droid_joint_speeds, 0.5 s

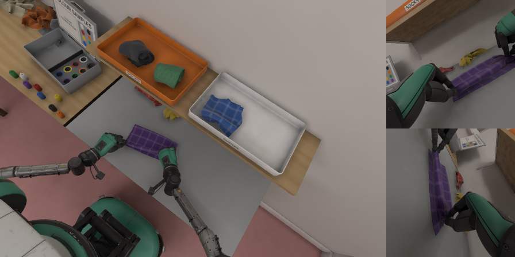R joints 89 41 -111 105 14 -25 39, 543 -19 32, 51 1 -86, 33 92 21, 0, tips 14 39 125, 17 53 126, 7 45 63, -10 43 56, -22 41 51. L joints -9 53 -27 128 -41 -40 95, 460 187 34, 59 -18 -78, -80 -10 -59, 0, tips 16 -40 125, 17 -52 126, 7 -45 62, -10 -43 56, -22 -42 51. Torso joints 220. Base. Camera 322 -179 978, 38 15 -91, 58 -81 11

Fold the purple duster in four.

[-0.02, 0.02, 0.01, 0.02, -0.03, -0.01, 0.00, 1.00, -0.004, -0.036, 0.018, -0.007, 0.036, 0.022, 0.000, -0.002, 0.010, 0.000, -0.004, 0.008, 0.000, 0.000, 0.000, -0.03, -0.01, 0.00, 0.01, -0.03, 0.00, 0.01, 1.00, -0.004, 0.038, 0.019, -0.009, -0.038, 0.023, 0.000, 0.002, 0.010, 0.000, 0.003, 0.004, 0.001, 0.004, 0.006, 0.000, 0.000, 0.000, 0.000]
